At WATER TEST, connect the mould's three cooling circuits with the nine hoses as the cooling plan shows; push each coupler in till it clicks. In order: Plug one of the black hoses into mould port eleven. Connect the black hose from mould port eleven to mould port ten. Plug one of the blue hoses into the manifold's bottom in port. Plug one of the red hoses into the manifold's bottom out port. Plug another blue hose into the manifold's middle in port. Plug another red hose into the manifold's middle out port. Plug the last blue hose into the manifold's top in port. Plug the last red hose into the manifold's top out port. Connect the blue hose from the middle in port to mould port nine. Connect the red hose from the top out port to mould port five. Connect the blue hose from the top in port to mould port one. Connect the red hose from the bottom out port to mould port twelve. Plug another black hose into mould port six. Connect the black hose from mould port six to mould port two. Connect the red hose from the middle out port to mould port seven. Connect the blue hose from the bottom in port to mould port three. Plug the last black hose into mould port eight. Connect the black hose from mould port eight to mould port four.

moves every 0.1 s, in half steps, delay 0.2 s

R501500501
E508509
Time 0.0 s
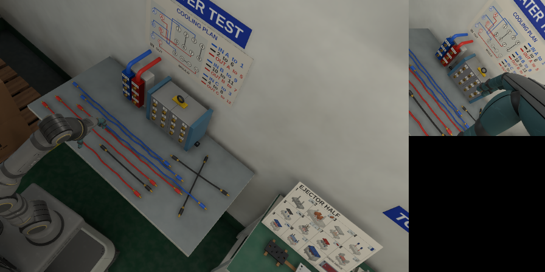C558 R452727376500600500553500585080t513490603i518589604m503590605e395737324

E527528
E545548
E550553
E537539
hold
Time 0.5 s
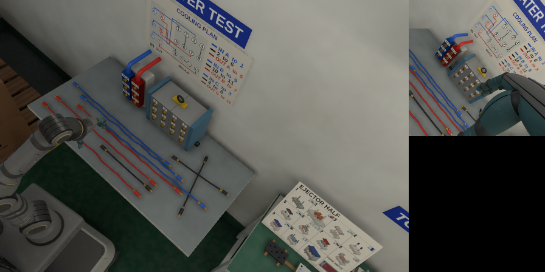C558 R452727376500600500553500585080t513490603i518589604m503590605e395737324

hold
hold
hold
hold
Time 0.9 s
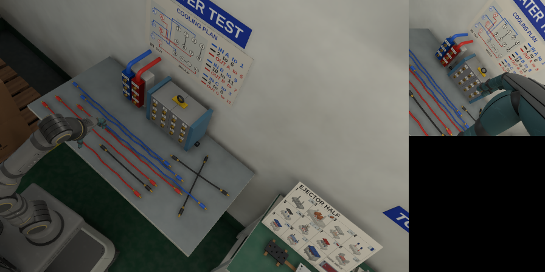C558 R452727376500600500553500585080t513490603i518589604m503590605e395737324

hold
R503498500
R503490500e500490500
R503476500e500476500
R503458500e501460502
R501444502e508452504
R501438502e511450504
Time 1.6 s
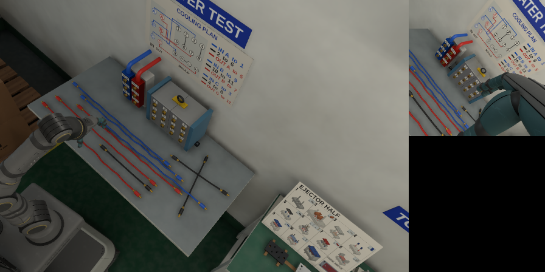C558 R452724376500600500553500585080t513490603i518589604m503590605e395733324

R501444502e507450502
R503450500e500450500
R503452500e497450500
R503450500e500450500
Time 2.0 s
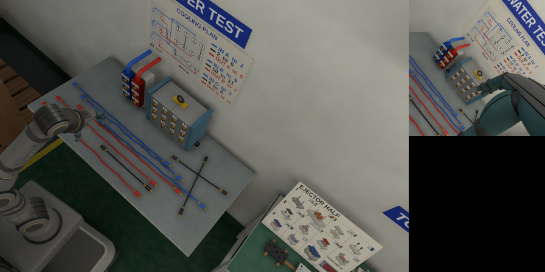C558 R452714376500600500553500585080t513490603i518589604m503590605e396724324

R503450500e500450500
R503454500e497450500
R501462502e488452494
R501478502e488466494
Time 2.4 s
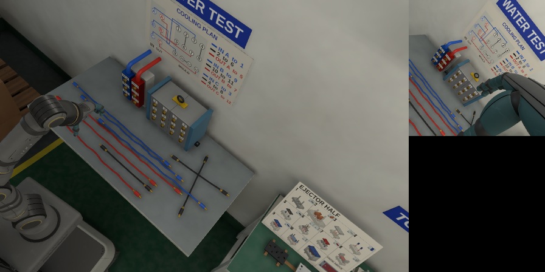C558 R452705376500600500553500585080t513490603i518589604m503590605e396715324

hold
hold
hold
B502501499
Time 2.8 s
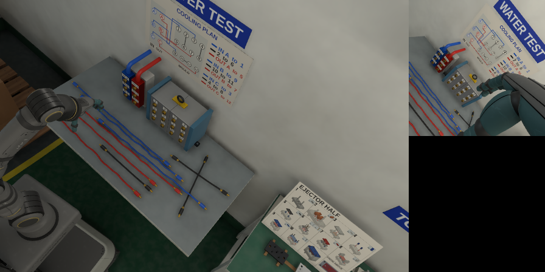C558 R452701376500600500553500585080t513490603i518589604m503590605e395711324

B511505494
B526510487
B540516480
B549520475
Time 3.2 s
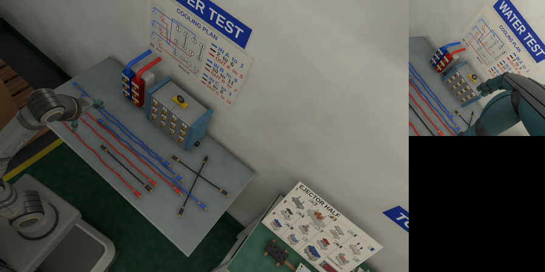C558 R453701377500600501554499584080t513490603i518589604m503590605e396711329

B553521472
B552520473
B545518477
B534513483
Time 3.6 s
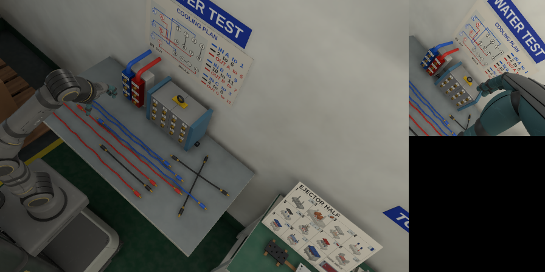C558 R461701395500600500560500580080t513490603i518589604m503590605e401711350

B519507490
hold
hold
hold
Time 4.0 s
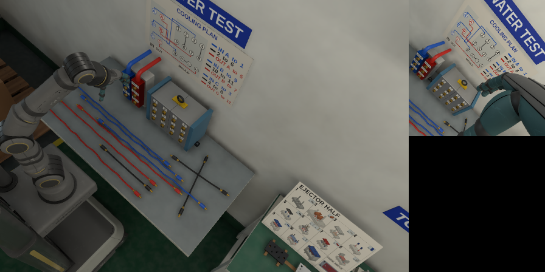C558 R468702406500600500563500578080t513490603i518589604m503590605e404711360

hold
hold
hold
Re506500486
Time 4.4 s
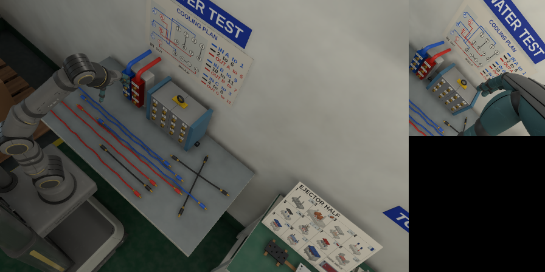C558 R467701404500600500563500578080t513490603i518589604m503590605e404711360

Re510500479
Re513500473
Re513502476
Re515502478
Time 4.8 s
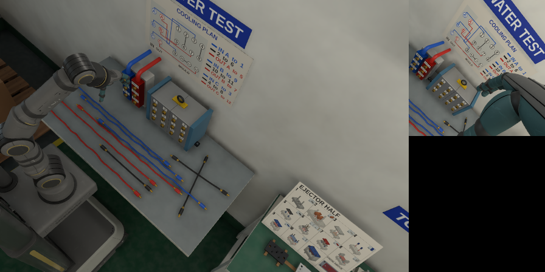C558 R467701404500600500563500578080t513490603i518589604m503590605e406711357

Re516502476
Re518502478
Re519502476
Re522504476
